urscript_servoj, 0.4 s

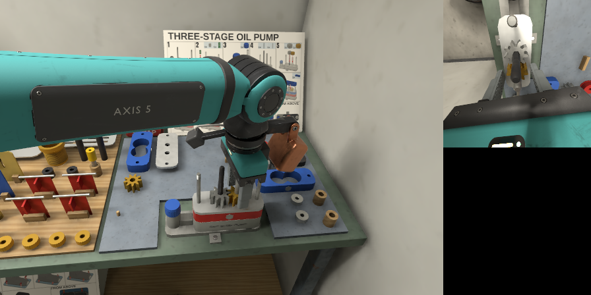R joints 9 0 102 0 78 18, 648 -94 91, 0 0 -100, 46 89 0, 51. Camera 337 -333 512, 57 53 -63, 71 -70 5
servoj([0.1598, 0.0014, 1.7782, 0.0018, 1.3572, 0.3161])
rq_move(137)

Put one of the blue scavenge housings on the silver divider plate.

servoj([0.1594, -0.0008, 1.7608, 0.0017, 1.3769, 0.3215])
